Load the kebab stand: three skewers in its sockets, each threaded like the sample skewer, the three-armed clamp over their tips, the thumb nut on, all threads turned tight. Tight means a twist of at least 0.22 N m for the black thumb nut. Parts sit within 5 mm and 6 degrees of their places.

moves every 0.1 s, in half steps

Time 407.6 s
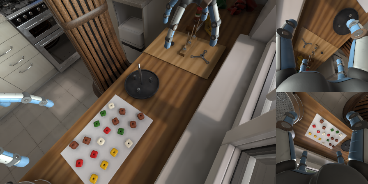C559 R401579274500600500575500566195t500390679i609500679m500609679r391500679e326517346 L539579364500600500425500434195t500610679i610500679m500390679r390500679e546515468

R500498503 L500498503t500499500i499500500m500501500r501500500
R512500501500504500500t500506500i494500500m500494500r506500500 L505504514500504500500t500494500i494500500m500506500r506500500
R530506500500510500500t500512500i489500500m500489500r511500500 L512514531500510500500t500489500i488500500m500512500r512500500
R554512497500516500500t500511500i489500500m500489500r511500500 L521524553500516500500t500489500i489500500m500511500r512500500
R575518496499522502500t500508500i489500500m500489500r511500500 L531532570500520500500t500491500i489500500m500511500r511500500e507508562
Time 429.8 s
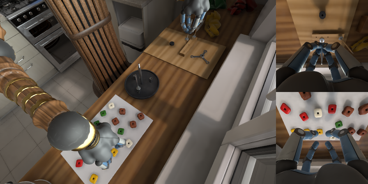C559 R455636267500600500599500512041t500470679i530500679m500530679r470500679e372559331 L561620420500600500490500599000t500509679i509500678m500490679r491500679e566525522

L407492444500504500500
L404492445500506500500e505522425
L404492445e502522420
L404494445500504500500e497526416
L405492443499504502500e494526414
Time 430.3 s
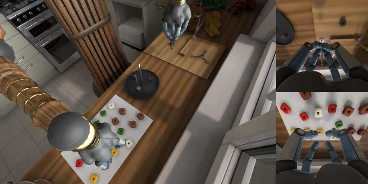C559 R455636267500600500599500512041t500470679i530500679m500530679r470500679e372559331 L535619404500600500493500600000t500509679i509500678m500490679r491500679e566531502

L405492443499504502500e489526410
L407492444500504500500e486524408
L406492446500504500500e480524406
L404492445499504502500e474524407
L406492446499504502500e470520406
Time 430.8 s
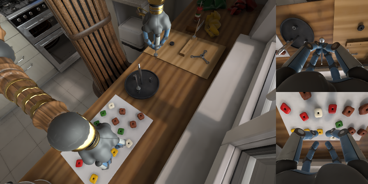C559 R455637267500600500599500512041t500470679i530500679m500530679r470500679e372559331 L509617388500600501497499600000t500509679i509500678m500490679r491500679e562538477

L406492446497506500500i485500491m500519488r515499490
L407492444
L410494447500504500500
L420496454500504500500e460506416
L433500463497504500500
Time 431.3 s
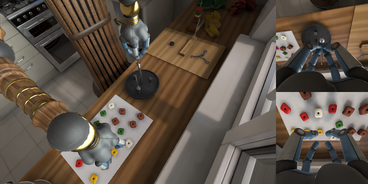C559 R454637267500600500599500512041t500470679i530500679m500530679r470500679e372559331 L484616372500600501501499600000t500509679i510500678m500490679r491500678e551542451

L457516478
L477530491
L494528498499502502500
L500516503
L500506503t500487492r514500491
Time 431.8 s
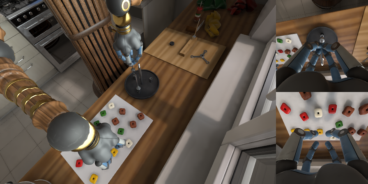C559 R455637267500600500599500512041t500470679i530500679m500530679r470500679e372559331 L478621368500600501503499600000t500509679i510500678m500490679r490500678e547545447

L500502503
hold
hold
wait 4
Li486500492m500520487r514500492
L502498504
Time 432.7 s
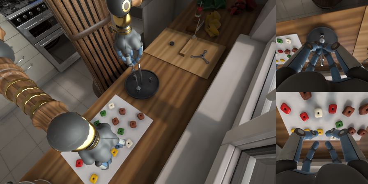C559 R454637267500600500599500512041t500470679i530500679m500530679r470500679e372559331 L478622368500600500503500600000t500509679i510500679m500490679r490500678e547546447

hold
hold
hold
L500506503
L502512504
L502516504
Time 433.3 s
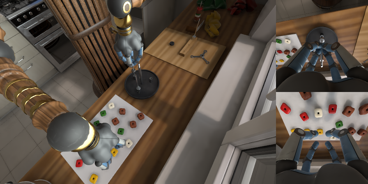C559 R454637267500600500599500512041t500470679i530500679m500530679r470500679e372559331 L479623369500600500503500600000t500509679i510500679m500490679r490500679e546546448

L500518503
L500522503
L500528503e495504496
L500530503
L500524503498500499500
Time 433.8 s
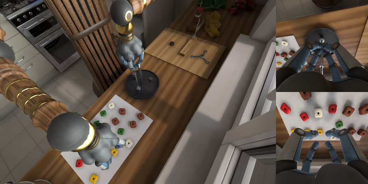C559 R454637267500600500599500512041t500470679i530500679m500530679r470500679e372560331 L479631368500600500503500600000t500509679i510500679m500490679r490500679e545548448

L500512503
L500502503
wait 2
L500500503t500493496i493500496m500511494r507500496
Lt500499500i499500500m500501500r501500500
Lt500501500i501500500m500499500r499500500
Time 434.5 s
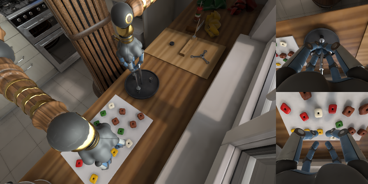C559 R454637267500600500599500512041t500470679i530500679m500530679r470500679e372560331 L479632368500600500503500600001t500510679i511500679m500489680r489500679e545549448

Lt500502500i502500500m500499500r498500500
L500498503t500502499i502500499m500498499r498500499
Lt500503499i503500499m500498499r497500499
L499496502t500508500i508500500m500491500r492500500
L499492502t500510500i509500500m500491500r491500500
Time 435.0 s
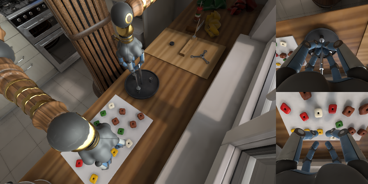C559 R455637267500600500599500512041t500470679i530500679m500530679r470500679e372560331 L479632368500600500503500600013t500516679i516500678m500483679r484500678e545549448

L500472503r493500501
L500448503
L500424503e515470486
L504410505e518462486
L513418512502498501500e521468498
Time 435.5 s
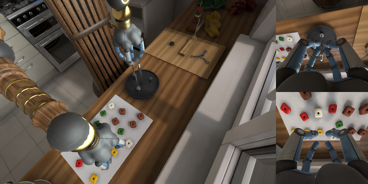C559 R454637267500600500599500512041t500470679i530500679m500530679r470500679e372559331 L479614369500600499503501600024t500522678i521500678m500478679r479500679e548543447

L529438524502496501500e525476516
L555464540e536482546
L575484553500496500500e541486572
L586494563e542488588
L589498565501496498500e540484591
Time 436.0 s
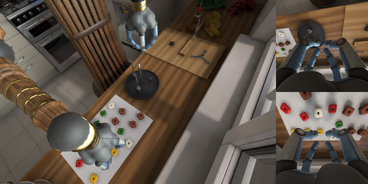C559 R455637267500600500599500512041t500470679i530500679m500530679r470500679e372559331 L497607382500600499500501600024t500522678i521500678m500478679r479500679e559538463

L589498565503496500500e536482593
L589498565503496500500e530480594
L590496563e526478593
L590496563501496498500e522474593
L588496562500496500500e515474591
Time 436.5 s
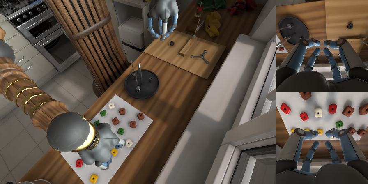C559 R455637267500600500599500512041t500470679i530500679m500530679r470500679e372559331 L522607399500600500496501600024t500522678i521500678m500478679r479500679e566533491

L590498563500496500500e509474589
L589498565e506472586
L587496564503496500500
L588496562
L588496562500496500500
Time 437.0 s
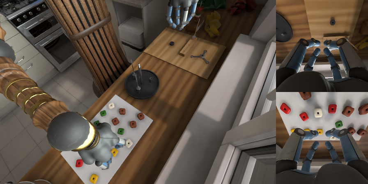C559 R455637267500600500599500512041t500470679i530500679m500530679r470500679e372560331 L547606417500600500493500600024t500522678i521500678m500478679r479500679e567525516

L588496562e492472569
L588498562501496498500e492472561
L587496564501496498500e490474557
L587496561500496500500e489476552
L579496555500496500500e490478540
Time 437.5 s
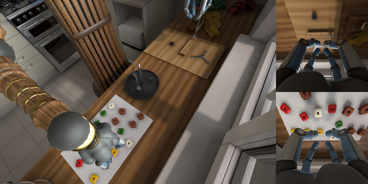C559 R455636267500600500599500512041t500470679i530500679m500530679r470500679e372559331 L572606434499600500489500599024t500522678i521500678m500478679r479500679e564518536

L566498548
L547504537501498498500
L532508524
L515514511500498497500
L502518504
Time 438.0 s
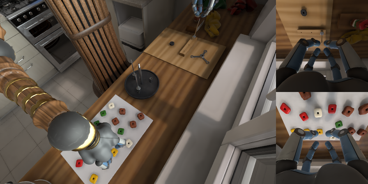C559 R455637267500600500599500512041t500470679i530500679m500530679r470500679e372559331 L582609441500600500487500599024t500522678i521500678m500478679r479500679e561517542

hold
hold
L497498500
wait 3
L496498499
L494498498
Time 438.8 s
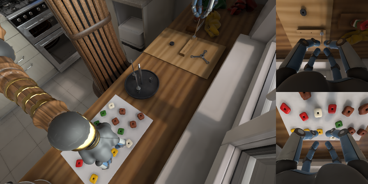C559 R455636267500600500599500512041t500470679i530500679m500530679r470500679e372559331 L582609441500600500487500599024t500522678i521500678m500478679r479500679e561517542

hold
hold
hold
L497516500
L497538500
L497558500e499526482
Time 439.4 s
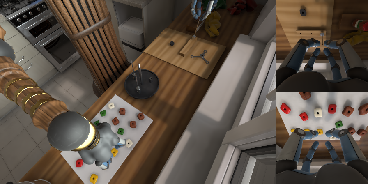C559 R455636267500600500599500512041t500470679i530500679m500530679r470500679e372559331 L581614441500600500487500599024t500522678i521500678m500478679r479500679e560520541

L499568502
L499564502
L497552500500500500500
L496538502
L497524500
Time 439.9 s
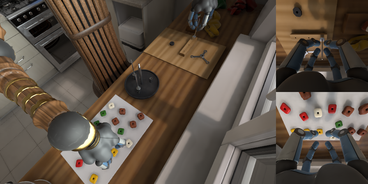C559 R455636267500600500599500512041t500470679i530500679m500530679r470500679e372559331 L581630441499600500487500599024t500522678i521500678m500478679r479500679e558528538

L497510500
L497502500
hold
hold
Lt500496500i496500500m500505500r505500500
hold
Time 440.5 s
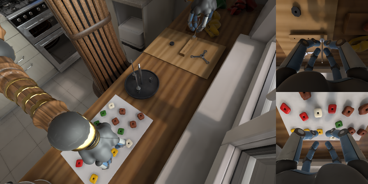C559 R455637267500600500599500512041t500470679i530500679m500530679r470500679e372559331 L581632441500600500487500599020t500520678i520500679m500480679r481500679e558529538

Lt500496500i496500500m500505500r506500499
Lt500496500i496500500m500505500r506500499
Lt500496500i496500500m500505500r505500500
Lt500496500i495500500m500505500r504500500
Lt500496500i495500500m500506499r505500500
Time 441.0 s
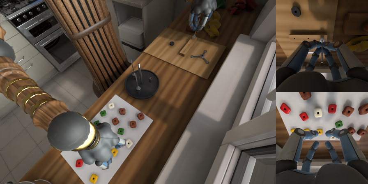C559 R455636267500600500599500512041t500470679i530500679m500530679r470500679e372559331 L581632441500600500487500599007t500514679i514500679m500487679r488500679e558529538

Lt500496500i495500500m500506500r505500500
Lt500495500i495500499m500506499r506500499
Lt500494500i494500499m500506499
L497486500t500498498i495500497m500505497r505500497
L497466500t500494495i489500493m500513492r512500493
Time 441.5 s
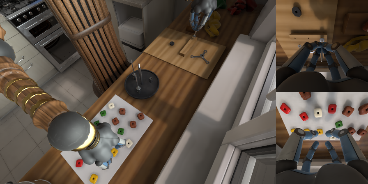C559 R455637267500600500599500512041t500470679i530500679m500530679r470500679e372559331 L581630441500600500487500599001t500511680i511500680m500490680r490500680e558528538

L494452498500502500500t500489492i483500488m500519487r518500488
L489452492500506500500t500488493i482500489m500519488r519500488e515474493
L474464478500510500500t500488493e517480483
L456482458500512500500e517498463
L441492442500514500500m500517489e519510444
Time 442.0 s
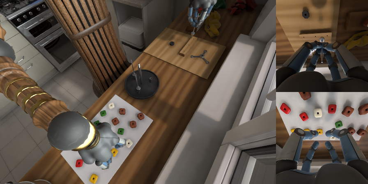C559 R455636267500600500599500512041t500470679i530500679m500530679r470500679e372559331 L576621435500600500494500600000t500511679i510500679m500492679r491500679e561524536

L431494432500516500500e520512435
L425494430500516500500
L423496429500516500500
L423496429500518500500
L425494430500518500500e513512415
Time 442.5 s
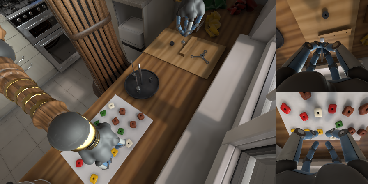C559 R455636267500600500599500512041t500470679i530500679m500530679r470500679e372560331 L554620414500600501512499599000t500511679i510500679m500492679r491500679e566528517

L424494427499516502500e509510413
L424496427499518502500e505512409
L425496430500518500500e500516408
L425494430498516499500e497514406
L425494430497516500500e492510405
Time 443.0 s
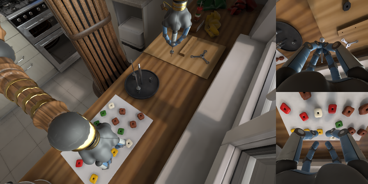C559 R455637267500600500599500512041t500470679i530500679m500530679r470500679e372560331 L534619393500600500528500596000t500511679i510500679m500492679r491500679e567531493

L425496430499518502500
L425496430500518500500
L428494430498518499500
L428494430497516500500e477502406
L428496432497516500500
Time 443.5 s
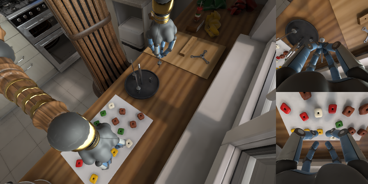C559 R455637267500600500599500512041t500470679i530500679m500530679r470500679e372559331 L516618375500600501542499591000t500511679i510500679m500492679r491500679e563533467

L435496440497516500500
L445496450499512502500
L460500463498510499500
L475512479498508499500
L489516492
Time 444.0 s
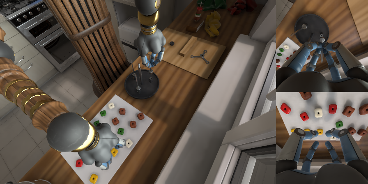C559 R454637267500600500599500512041t500470679i530500679m500530679r470500679e372559331 L502620361500600501552499585000t500511679i510500679m500492679r491500679e556534450

L497514500499502502500e495502494
L500510503
hold
hold
hold
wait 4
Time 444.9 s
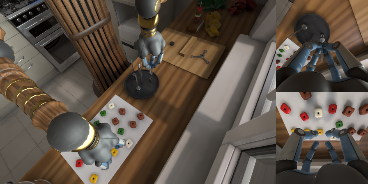C559 R454637267500600500599500512041t500470679i530500679m500530679r470500679e372559331 L502622361500600500553500585000t500511679i510500679m500492679r491500679e555534449

hold
hold
L504498505
Lt500487492i482500489m500517490
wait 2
L500506500
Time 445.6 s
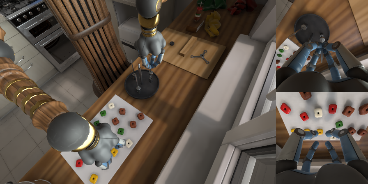C559 R455637267500600500599500512041t500470679i530500679m500530679r470500679e372559331 L503622361500600500553500585000t500510678i510500679m500492679r491500679e555534450

L501512498
L502514501
L500516503
L500524503
L499528504
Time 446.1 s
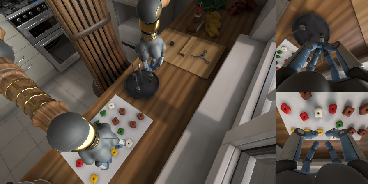C559 R454637267500600500599500512041t500470679i530500679m500530679r470500679e372559331 L503627361500600500553500585000t500510678i510500679m500492679r491500679e554537450

L501528506
L501524506
L501514506
hold
hold
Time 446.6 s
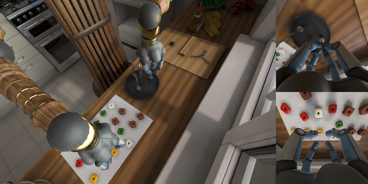C559 R454637267500600500599500512041t500470679i530500679m500530679r470500679e372559331 L503632361500600500553500585000t500510678i510500679m500492679r491500679e553539450

hold
R515498521 L500502503t500494497i491500495m500509495r509500495
R532498541 Lt500501500i499500500m500501500r501500500
R547500561 Li501500500m500499500r499500500
R557502574 L500500503t500501500i502500500m500498500r499500500
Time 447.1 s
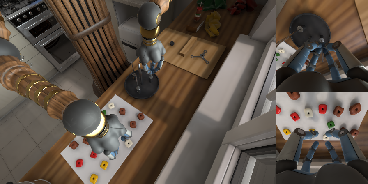C559 R462637277500600500599500512041t500469679i530500679m500530679r470500679e374562334 L503632361500600500553500585002t500512679i512500679m500490680r490500680e553539450

R562504578 Lt500502499i502500499m500498499r498500499
R557506574e531512512 L499498502t500503499i502500499m500497499r497500499
R547510564e526508509 L499496502t500509500i508500500m500489500r489500500
R536512549 L499490502i509500500m500489500r489500500e504490495
R525516533 L499472504m500492500
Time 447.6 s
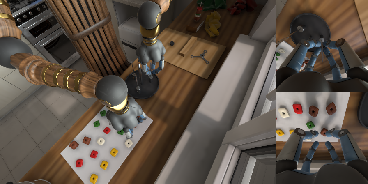C559 R475640293500600500599500512041t500469679i530500679m500530679r470500679e380566338 L503631361500600500553500585021t500521679i520500678m500480679r480500679e553539450

R513518519 L500450503
R505518511 L502426501500502500500r499500500
R501516506 L500412503500506500500e519458491
R499510502498500499500 L507422508500518500500e524452495
L519444511500530500500
